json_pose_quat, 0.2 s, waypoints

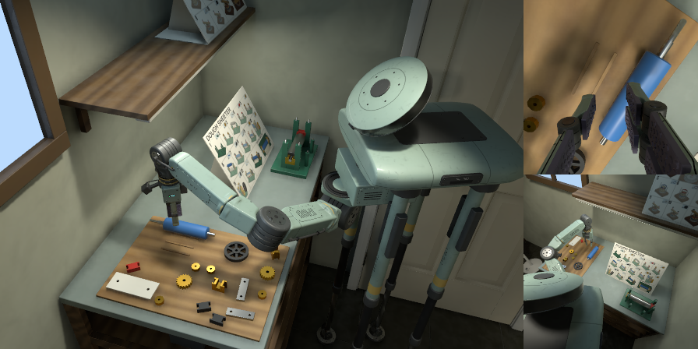R 757 -18 125, -1 0 -100, 9 -100 0, 31. Base. Camera 653 1026 1082, -13 -78 -61, -99 14 3
{"arm": {"position": [0.757, -0.018, 0.125], "rotation": [0.001, 0.999, 0.043, -0.006], "gripper": 0.031}, "base": [0.000, 0.000, 0.000]}

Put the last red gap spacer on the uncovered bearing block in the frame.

{"arm": {"position": [0.801, 0.013, 0.113], "rotation": [0.001, 0.998, 0.066, -0.001]}}
